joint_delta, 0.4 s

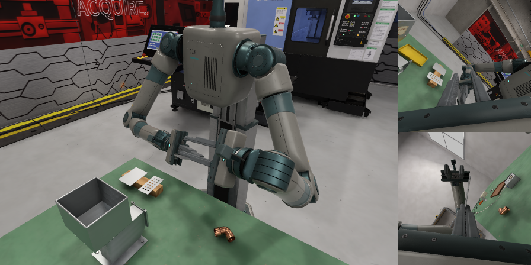R joints 25 22 -75 119 -109 0 25, 364 204 163, 16 97 21, 43 12 -90, 0. L joints 14 33 16 117 -62 98 11, 439 234 253, -3 -97 -22, -55 -17 82, 32. Torso joints 770. Camera 810 624 593, -64 -60 -48, -69 72 1

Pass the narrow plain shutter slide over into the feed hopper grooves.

R659529392506442408593501 L499500501501501500500500
